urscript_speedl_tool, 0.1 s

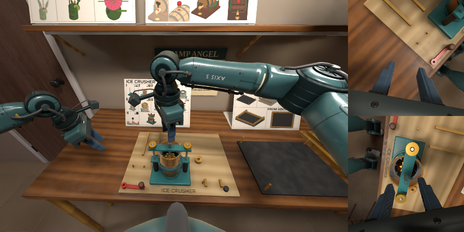R -19 291 291, 0 100 -1, -40 0 92, 43. L -280 367 312, 30 94 16, 47 0 -88, 41. Base. Camera 551, 0 61 80, 100 0 0

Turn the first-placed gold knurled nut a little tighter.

speedl(in_tool([0.048, 0.034, 0.006, 0.01, 0.00, -0.64]), a=5) # right
rq_move(156) # right
speedl(in_tool([0.000, 0.000, 0.000, 0.00, 0.00, 0.00]), a=5) # left
rq_move(161) # left
set_base([0.000, 0.000, 0.00])
